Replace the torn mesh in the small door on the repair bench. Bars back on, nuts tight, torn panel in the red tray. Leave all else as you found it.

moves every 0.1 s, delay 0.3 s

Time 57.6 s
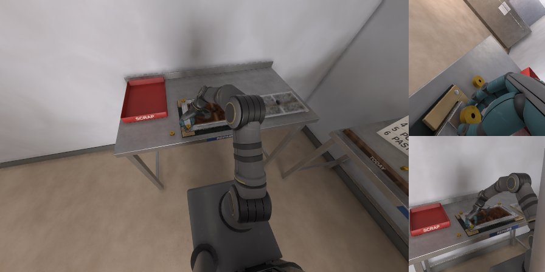C555 R482650372501600499403500477022t513521605i520555606m505556605e532567317 E488554

R501496500500475500500t501509498
R501496500t501511497i499494498m500495498
hold
Rt501511497
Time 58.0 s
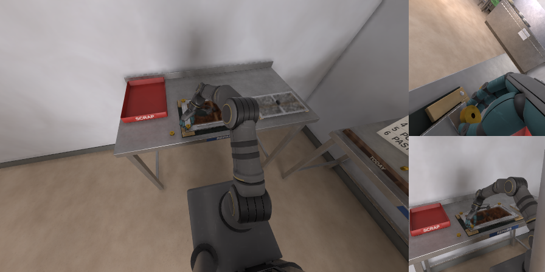C555 R482650372500600500417500444021t513521604i520555605m505555605e530575323 E488554

hold
hold
R500496500
R498493500500502500500
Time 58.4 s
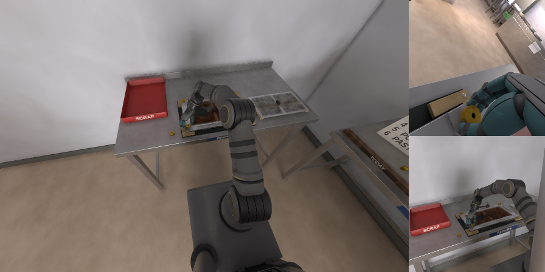C555 R482649373500600500420500440021t513521604i520554605m506555605e530575323 E488554

R491488498500506500500
R481485496500511500500
R466483494500520500500
R453485492500527500500
R442492489500534500500
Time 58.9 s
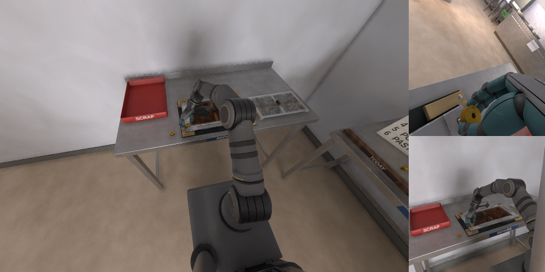C555 R480646372500600500417500444021t513521604i520554605m506555605e529574322 E488554

R437501488500537500500
R437512488501537500500
R442520489501534501500
R453526491501528501500
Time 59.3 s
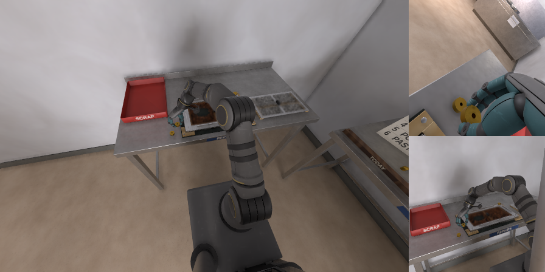C555 R463643369501600499403501475021t513521604i520554605m506555605e525568316 E488554

R465529494500521501500
R479526496500513500500
R489522498500507500500e488508501
R496514500
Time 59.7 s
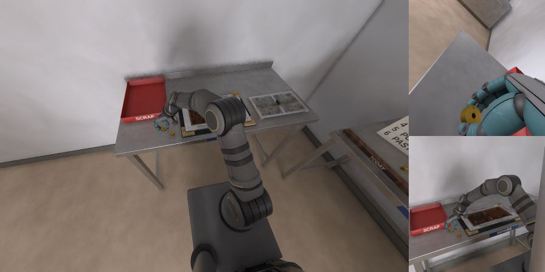C555 R446650366500600500400500508021t513521604i520554605m506555605e517568313 E488554

R500510500
hold
hold
hold
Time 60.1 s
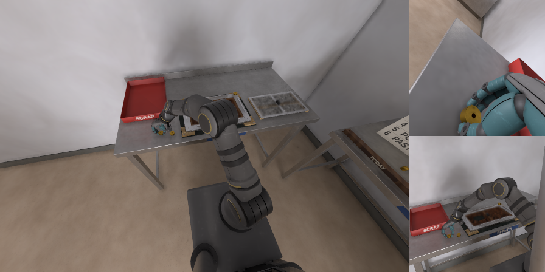C555 R443656365501600499401501515021t513521604i520554605m506555605e514570314 E488554

hold
Rt501506499i500497499m500497499
R500498501t500499500i500499500m500499500
R500496501i500501500m500501500
R500494500t500499500i500502500m500502500
R501489500t500499500i500503500m500503500
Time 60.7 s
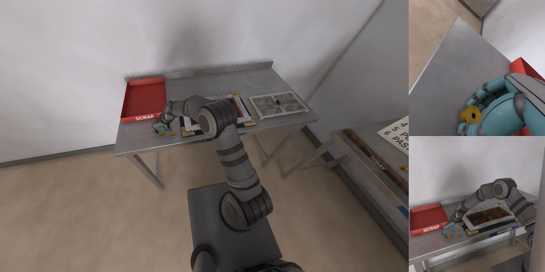C555 R443657365501600500401501514021t513521604i520555605m506555605e514570314 E488554

R501484500t500498500i500503500m500503500
R501478500500501500500t500492500i500510500m500509500
R501475501500503500500t500491500i500511500m500511500
R502475501500508500500
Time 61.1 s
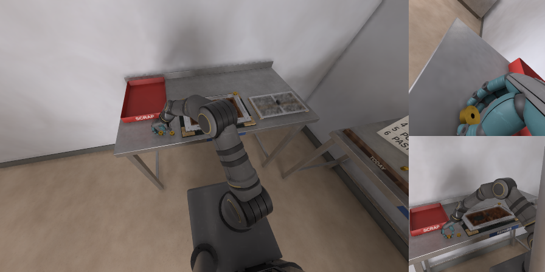C555 R443655365500600500401501514026t513519604i520557605m506558605e514569313 E488554

R503478501500513500500
R505482502500521500500
R506486502500527500500i500501500
R508490503500533500500
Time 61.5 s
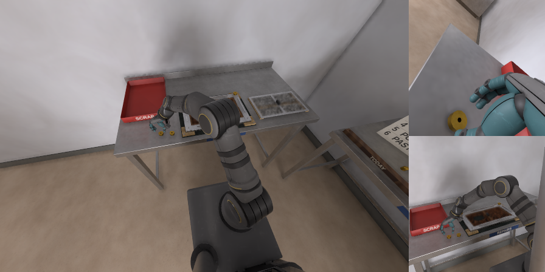C555 R443647365501600500402501519045t513511604i520567605m506568605e515565309 E488554

R508493503500536500500
R508494504501538500500
R508494504501538500500
R507494503501535500500
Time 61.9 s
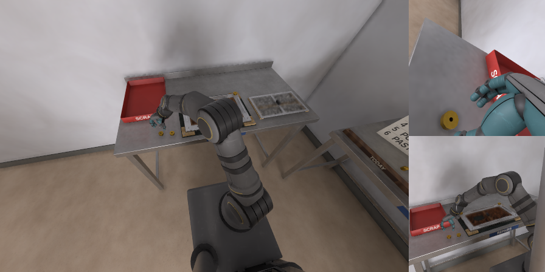C555 R445643366501600499412501548046t513510604i520569605m506569605e513560301 E488554

R506494503500530500500
R505495502500523500500
R504496502500516500500
hold
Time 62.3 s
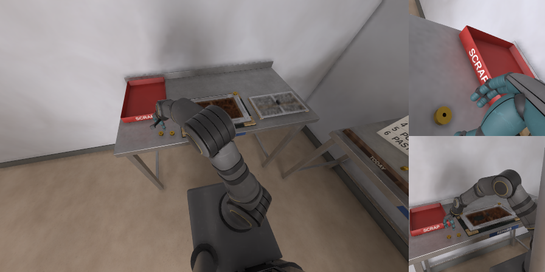C555 R447642367501600500438501579047t513510604i520569605m506569605e506559291 E488554

hold
hold
hold
B501500500
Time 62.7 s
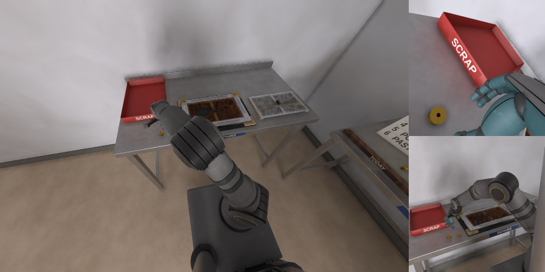C555 R448640368500600500453501588047t513510604i520569605m506569605e502560287 E488554

B506497500
B515491500
B527483501
B539476501
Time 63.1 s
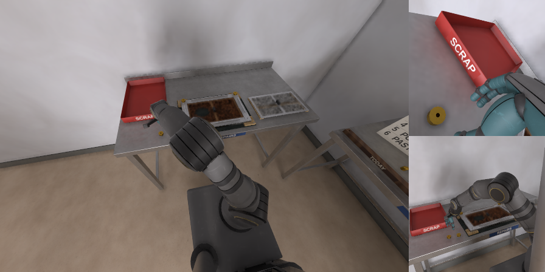C555 R448640368501600500453500588047t513510604i520569605m506569605e502560287 E488554

B548471501
B554468501
B557466502
B559465502
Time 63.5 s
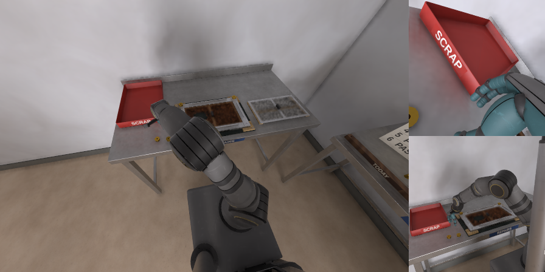C555 R449640368501600500453501588047t513510604i520569605m506569605e502560287 E488554

B558465502
B554467501
B547471501
B538477501
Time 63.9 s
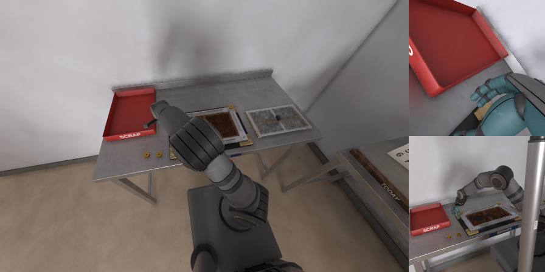C555 R448641367500600500453501588047t513510604i520569605m506569605e502560287 E488554

B528484501
B516491500
hold
hold
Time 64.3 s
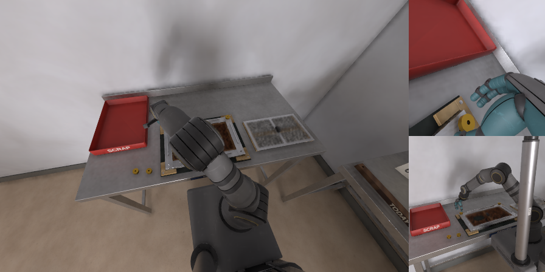C555 R448641367500600499453501588047t513510604i520569605m506569605e502560286 E488554

hold
hold
hold
R502503502t500506500i500495500m500495500
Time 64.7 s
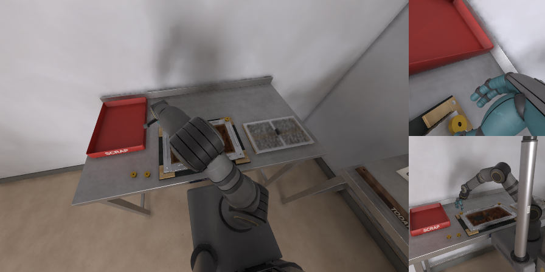C555 R448640368501600500453501588047t513510604i520569605m506569605e502560287 E488554

R504508503
R506515504500501500500i500495500m500495500
R507519504t500504500i500495500m500495500
R506520504t499504500i500495500m500495500
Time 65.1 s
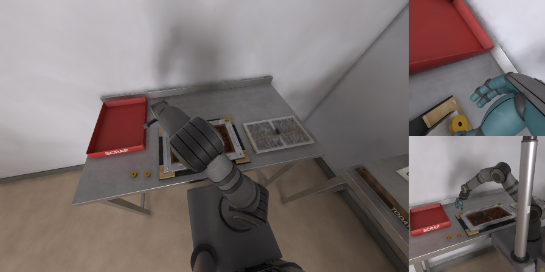C555 R449641368501600500453501588040t513513604i520565605m506566605e502560287 E488554

R504518503i500495500m500495500
R502515502t500504500i500495500m500495500
R502510501t500504500i500495500m500495500
Rt500504500i500495500m500495500
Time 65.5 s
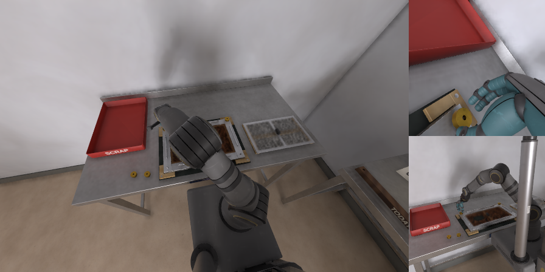C555 R450648369501600500454501589030t513518604i520560605m506560605e501562289 E488554

R501502500t500504500i500499500m500495500
Rt500504500m500495500
Rt500501500i499498500m500499500
Rt501509498i499493498m499496498
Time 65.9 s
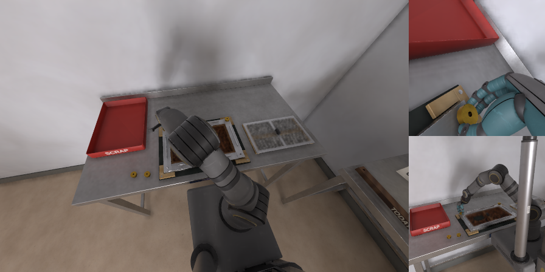C555 R450650369501600500454500589022t513521605i521556606m506555605e500563290 E488554

R501501500500498500500t502518494i498489497m499492496
R501502500499487500500t502524491i498486496m499489495
R501501500499473500500
R501501500499462500500i498485496m500489496
R500500500500455500500i498485495
R500500500500448501500
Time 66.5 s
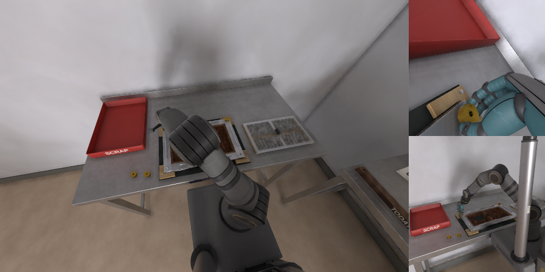C555 R450651369501600499449501586018t513524604i520556606m505553605e504562294 E488554

R499500499499441501500
R500499499499436502500
R500499499499437502500e515538542
R501500499499454502500
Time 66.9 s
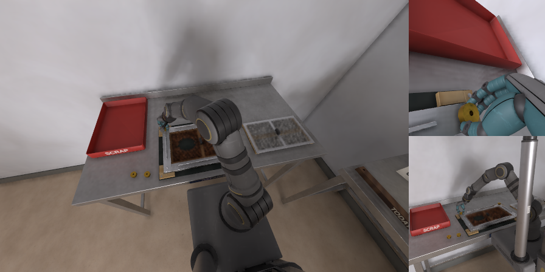C555 R450651369502600500414502551018t512524604i521556605m505553605e519564310 E488554

R502500499
R502500499t505523492
R502500499500497500500
hold
